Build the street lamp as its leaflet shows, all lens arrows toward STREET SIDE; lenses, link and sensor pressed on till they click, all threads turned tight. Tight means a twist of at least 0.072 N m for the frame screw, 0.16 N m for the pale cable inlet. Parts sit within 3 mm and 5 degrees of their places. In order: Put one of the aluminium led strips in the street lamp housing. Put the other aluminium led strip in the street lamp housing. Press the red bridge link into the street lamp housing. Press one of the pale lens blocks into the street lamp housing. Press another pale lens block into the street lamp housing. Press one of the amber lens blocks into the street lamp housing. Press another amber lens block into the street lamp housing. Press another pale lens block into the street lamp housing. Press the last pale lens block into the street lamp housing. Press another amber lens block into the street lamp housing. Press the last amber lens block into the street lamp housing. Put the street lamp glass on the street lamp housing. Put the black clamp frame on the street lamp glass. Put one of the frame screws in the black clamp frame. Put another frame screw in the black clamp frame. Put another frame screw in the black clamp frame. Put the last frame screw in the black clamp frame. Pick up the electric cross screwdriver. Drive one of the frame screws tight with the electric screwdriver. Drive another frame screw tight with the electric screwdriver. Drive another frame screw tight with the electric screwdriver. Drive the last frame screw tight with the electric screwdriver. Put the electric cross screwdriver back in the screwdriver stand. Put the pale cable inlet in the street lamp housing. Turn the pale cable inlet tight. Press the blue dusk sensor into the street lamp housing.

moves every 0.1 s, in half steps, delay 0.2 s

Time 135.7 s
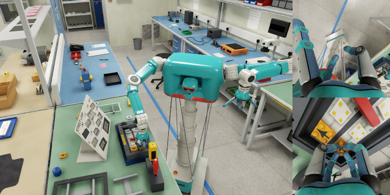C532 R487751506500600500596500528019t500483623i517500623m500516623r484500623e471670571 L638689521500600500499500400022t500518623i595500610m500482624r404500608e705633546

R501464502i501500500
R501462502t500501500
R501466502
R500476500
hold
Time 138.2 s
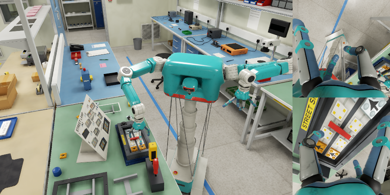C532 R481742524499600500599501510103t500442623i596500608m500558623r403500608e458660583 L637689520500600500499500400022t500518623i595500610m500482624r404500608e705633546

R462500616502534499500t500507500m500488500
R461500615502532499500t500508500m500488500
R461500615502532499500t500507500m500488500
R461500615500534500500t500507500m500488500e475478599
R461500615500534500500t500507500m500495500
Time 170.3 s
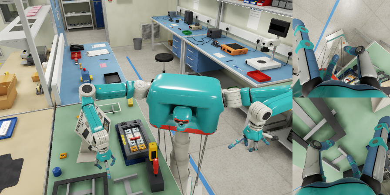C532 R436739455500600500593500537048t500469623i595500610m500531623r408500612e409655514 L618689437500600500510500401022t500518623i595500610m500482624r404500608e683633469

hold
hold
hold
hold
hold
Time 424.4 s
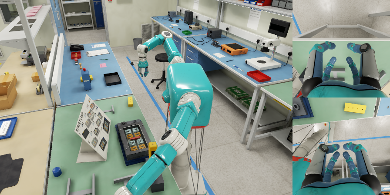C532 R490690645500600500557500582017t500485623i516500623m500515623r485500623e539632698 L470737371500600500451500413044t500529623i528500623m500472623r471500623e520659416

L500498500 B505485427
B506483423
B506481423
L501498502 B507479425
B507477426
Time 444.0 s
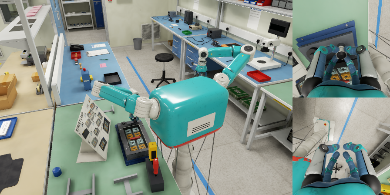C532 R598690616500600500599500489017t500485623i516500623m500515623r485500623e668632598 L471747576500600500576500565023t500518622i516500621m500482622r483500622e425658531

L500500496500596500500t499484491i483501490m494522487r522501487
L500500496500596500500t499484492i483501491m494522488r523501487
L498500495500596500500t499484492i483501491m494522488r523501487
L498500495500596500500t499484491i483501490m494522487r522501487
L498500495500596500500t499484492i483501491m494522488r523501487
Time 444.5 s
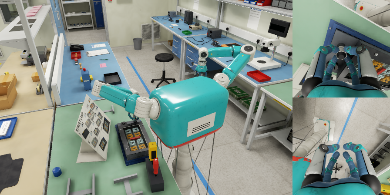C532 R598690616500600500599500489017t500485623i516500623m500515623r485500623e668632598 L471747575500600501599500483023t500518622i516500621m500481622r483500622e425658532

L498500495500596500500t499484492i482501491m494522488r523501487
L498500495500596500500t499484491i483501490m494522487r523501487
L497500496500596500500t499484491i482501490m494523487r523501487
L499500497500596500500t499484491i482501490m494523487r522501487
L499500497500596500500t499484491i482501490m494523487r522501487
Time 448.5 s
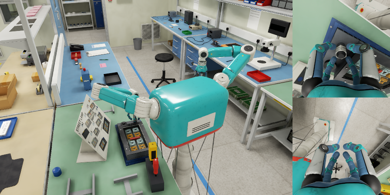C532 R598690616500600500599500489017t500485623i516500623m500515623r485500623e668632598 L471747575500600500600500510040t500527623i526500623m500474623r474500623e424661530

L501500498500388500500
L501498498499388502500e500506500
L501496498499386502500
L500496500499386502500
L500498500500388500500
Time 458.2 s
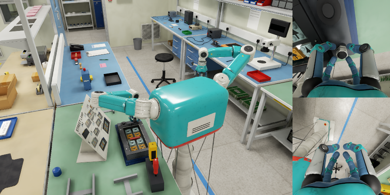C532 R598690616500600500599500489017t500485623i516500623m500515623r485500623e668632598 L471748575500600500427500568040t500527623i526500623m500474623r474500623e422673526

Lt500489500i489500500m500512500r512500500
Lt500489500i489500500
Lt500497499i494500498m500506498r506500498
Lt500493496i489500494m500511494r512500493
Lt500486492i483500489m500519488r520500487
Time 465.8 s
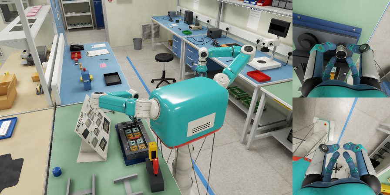C532 R598690616500600500599500489017t500485623i516500623m500515623r485500623e668632598 L471748575501600500518499598040t500526623i526500623m500473623r473500623e422674525

L501498498499388502500
L500496500500394500500e498508495
L501498498500434500500
L501498498500474500500
L501498498
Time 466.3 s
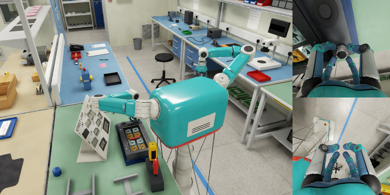C532 R598690616500600500599500489017t500485623i516500623m500515623r485500623e668633598 L471748575501600501428500570040t500526623i526500623m500473623r473500623e422678524

Lt500496500i496500500m500504500r505500500
Lt500488500i489500500m500512500r512500500
Lt500492500i493500500m500508500r507500500
Lt500494498i492500497m500508497r508500497
Lt500490494i486500493m500514492r515500492
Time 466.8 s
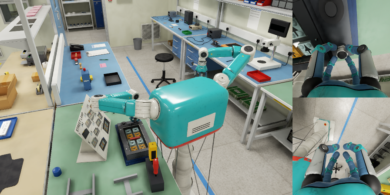C532 R598690616500600500599500489017t500485623i516500623m500515623r485500623e668633598 L471748575500600501425500566028t500520624i521500623m500479624r479500624e422678524

Lt500486492i481500489m500518489r521500488
Lt500489494i486500493m500511494r516500491
Lt500490495i487500494m500510496r515500493
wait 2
L500496500500522500500
L500498500500558500500
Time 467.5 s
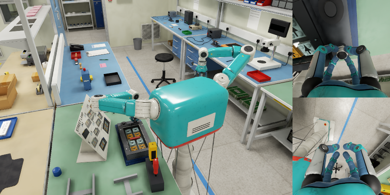C532 R598690616500600500599500489017t500485623i516500623m500515623r485500623e668633598 L471748575500600500425500566020t500518622i518500622m500485621r481500622e422678524

L501498498500586500500
L501500498501596498500
L501500498501596498500
L503500499503594499500t500489494i486501493m500511494r516501492
L503500499501596498500t500487493i483501491m500513492r518501490
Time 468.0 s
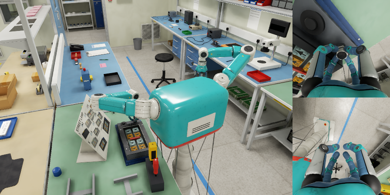C532 R598690616500600500599500489017t500485623i516500623m500515623r485500623e668632598 L471748575501600500479500598020t500518622i518500622m500485621r482500622e422676525

L503500499501596498500t500486492i481501490m500516491r520501489
L503500499501596498500t500485492i480501489r521501488
L504500497501596498500i480501489r521501488
L504500497500596500500i480501489r521501488
L504500497500596500500i480501489r521501488
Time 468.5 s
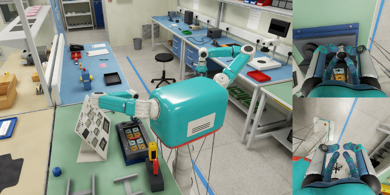C532 R598690616500600500599500489017t500485623i516500623m500515623r485500623e668633598 L470748575500600500562500578020t500518622i518500622m500485620r482500622e422674525

L504500497501596498500i480501489r521501488
L505500496501596498500i480501489r521501488
L505500496501596498500i480502489r521502488
L505500496498596499500i480502489r521502488
L505500496498596499500i480502489r521502488
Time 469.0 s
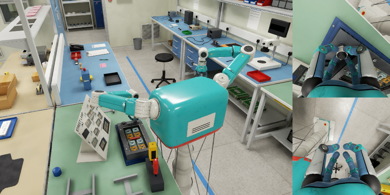C532 R598690616500600500599500489017t500485623i516500623m500515623r485500623e668633598 L470748575500600501600500502020t500518622i518500622m500485620r482500622e422672526

L505500494501596498500i480502489r521502488
L504500493501596498500i480502489r521502488
L504502493500596500500i480502489r521502488
L504502493498594499500i480502489r521502488
L502500492498578499500i480502489r521502488
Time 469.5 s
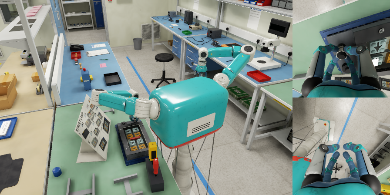C532 R598690616500600500599500489017t500485623i516500623m500515623r485500623e668633598 L471749576500600501565501424020t500518622i518500622m500485620r482500622e422670527

L502500492498556499500i480502489r521502488
L502502492500544500500i480502489r521502488
L502502492500542500500i480502489r521502488
L501502494498540499500i480502489r521502488
L501502494498540499500i480502489r521502488
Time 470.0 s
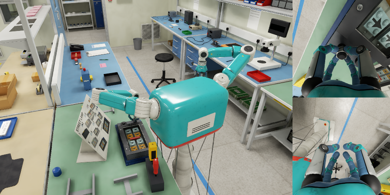C532 R598690616500600500599500489017t500485623i516500623m500515623r485500623e668633598 L471749576500600501511501401020t500518622i518500622m500485620r482500622e423668528

L501500494500542500500i480502489r521502488
L501502494500540500500i480503489r521503488
L501502494500532500500i480503489r521503489
L501500494498522499500i481503489r520503489
L501498498500492500500i481503490m500517491r520503489
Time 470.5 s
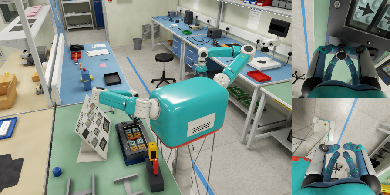C532 R598690616500600500599500489017t500485623i516500623m500515623r485500623e668633598 L471749576500600501476501403020t500518622i518500621m500484621r482500622e423667528

Li481503490r521503489
Li481503490r521503489
Li480503489r521503488
Li480503489r521503488
L501498498500506500500t500490495i487503494m500510495r514503493
L501498498500522500500i487503494r514503493
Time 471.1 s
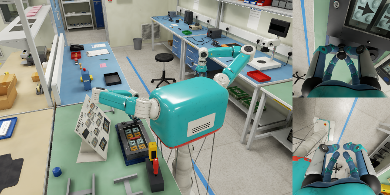C532 R598690616500600500599500489017t500485623i516500623m500515623r485500623e668633598 L471749576500600501477501403020t500517622i518500622m500484621r482500622e423668528

L501498498500526500500i486503493m500511495r516503492
L501498498500516500500t500488494i484503492m500514493r518503491
Lt500487493i482503490m499517491r520503489
Lt500486492i481503489m499518490r521503488
Li481503489r521503488
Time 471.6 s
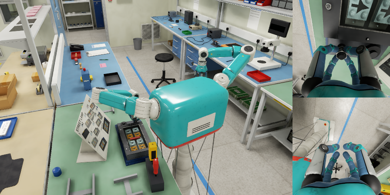C532 R598690616500600500599500489017t500485623i516500623m500515623r485500623e668633598 L471749575501600501465501406020t500517622i517500622m500484621r482500622e423667528

Lt500486493i481503490r521503489
Li481503490r521503489
Li481503490r521503489
L500500500i481503490r521503489
Li481503490r521503489
Li481503490m499518491r520503489
Li481503490m499518491r520503489
Lt500489494i485502492m499515493r517502492
Lt500496498i494501497m500506497r507501497
Lt500501500i501500500m500499500r499500500
Lt500502500i502500500m500498500r498500500
L501500498t500503500i503500500m500497500r497500500
Lt500504500i504500500m500496500r496500500
Lt500506500i506500501m500493501r494500500
Lt500505501m500494502r495500501
Li504500501m500495502
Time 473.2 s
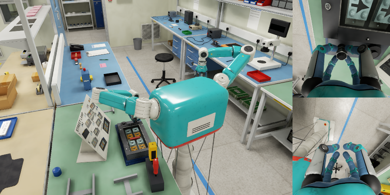C532 R598690616500600500599500489017t500485623i516500623m500515623r485500623e668633598 L471749575500600501464501407028t500522622i521500622m500480621r478500622e423667528

Lr498500501
hold
Lm500499500
Lm500499500
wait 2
L500490500
L500480500
L501468498
L499460497t500504500i505500500m500496500r495500500
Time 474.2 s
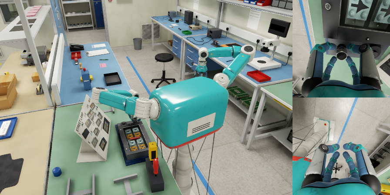C532 R598690616500600500599500489017t500485623i516500623m500515623r485500623e668633598 L471748575500600501464501407039t500526623i526500623m500474623r474500623e423667528

L491446491500492500500t500513500i513500500m500488500r487500500
L482430482500484500500t500512500m500488500r488500500
L469412468500474500500
L457402457500464500500i504500500
L451396452500458500500
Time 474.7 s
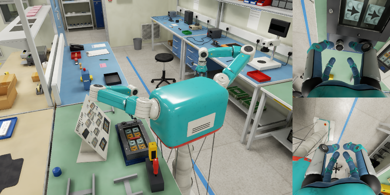C532 R598690616500600500599500489017t500485623i516500623m500515623r485500623e668633598 L469736574500600501469501405057t500536623i535500623m500466623r465500623e421660524

L449396451497458501500e484436413
L450396452497458501500e491440412
L451396452500458500500e498450411
L451396452500458500500e503458411
L449396451497458501500
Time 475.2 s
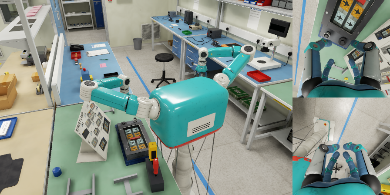C532 R598690616500600500599500489017t500485623i516500623m500515623r485500623e668632598 L456709561500600501505501400064t500539623i538500623m500461623r461500623e416644502

L443406444497458501500
L434418437500456500500
L422444424500454500500
L415466416497456501500
L413484415497458501500
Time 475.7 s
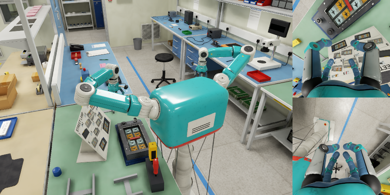C532 R598690616500600500599500489017t500485623i516500623m500515623r485500623e668633598 L441684547500600501544501410064t500539623i538500623m500461623r461500623e418636478

L411494416500458500500
L410498413500458500500
L411498411499458502500
L413498412497458501500
L412498414497458501500e527512453
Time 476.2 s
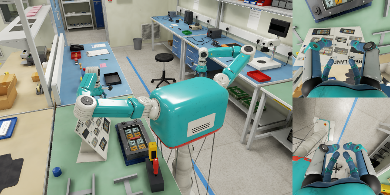C532 R598690616500600500599500489017t500485623i516500623m500515623r485500623e668633598 L418680524500600501575501434064t500539623i538500623m500461623r461500623e425639453

L412498414499460502500
L412500414499460502500
L413506412499458502500
L413516415499456502500
L420542423499454502500
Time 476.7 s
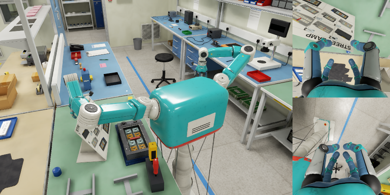C532 R598689616500600500599500489017t500485623i516500623m500515623r485500623e668633598 L394680501500600501595500468064t500539623i538500623m500461623r461500623e432641441

L432568431499452502500
L443588444499454502500e495508502
L454600454499458502500e489510508
L458606458499458502500e483510516
L461608457500458500500
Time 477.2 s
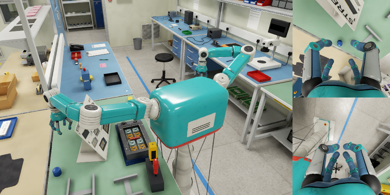C532 R598689616500600500599500489017t500485623i516500623m500515623r485500623e668632598 L374695481500600500600500510064t500539623i538500623m500461623r461500623e433641440

L460606459502458501500
L460608459499460502500
L461604462499460502500
L465598464499462502500
L477582475499476502500
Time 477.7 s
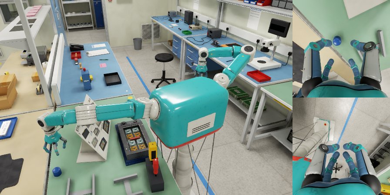C532 R598689616500600500599500489017t500485623i516500623m500515623r485500623e668633598 L363724471501600500589499547064t500539623i538500623m500461623r461500623e426644448

L490564488
L499534497
L501510498
hold
hold
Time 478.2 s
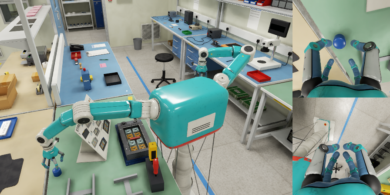C532 R598690616500600500599500489017t500485623i516500623m500515623r485500623e668633598 L357744466500600500579500562064t500539623i538500623m500461623r461500623e418651461

hold
hold
L502496501
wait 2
L500498500
hold
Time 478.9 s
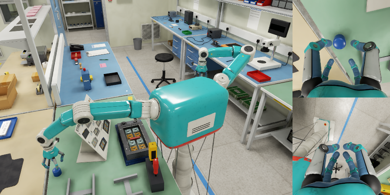C532 R598690616500600500599500489017t500485623i516500623m500515623r485500623e668633598 L358744466500600500579500562064t500539623i538500623m500461623r461500623e418651461

hold
L496520500e495520506
L490542502e489534521
L491556500
L494556504
L500548500
L501536498
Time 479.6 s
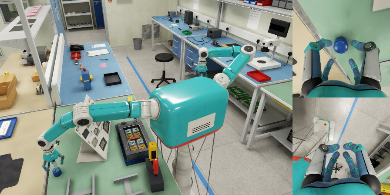C532 R598689616500600500599500489017t500485623i516500623m500515623r485500623e668632598 L356752466500600500579500562064t500539623i538500623m500461623r461500623e415657464

L501518498
L500506500
hold
Lt500496500i496500500m500504500r504500500
Lt500488500i488500500m500512500r512500500
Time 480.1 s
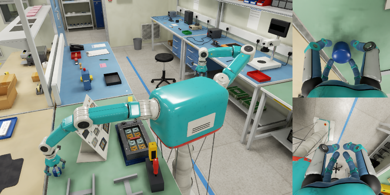C532 R598690616500600500599500489017t500485623i516500623m500515623r485500623e668632598 L356760467500600500579500562064t500539623i538500623m500461623r461500623e414664467

Lt500488500r512500500
Lt500494500i494500500m500506500r506500500
Lt500491497i488500496m500513496r513500496
Lt500482492i474500488m500527488r527500487
Lt500472484i463500476m500538476r539500475
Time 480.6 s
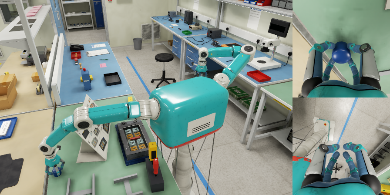C532 R598690616500600500599500489017t500485623i516500623m500515623r485500623e668632598 L356760467500600500579500562044t500528623i528500623m500471623r471500624e414664467

Lt500472484i463500476m500538475r539500474
Li464500477m500537476r538500476
Lt500474485
hold
hold
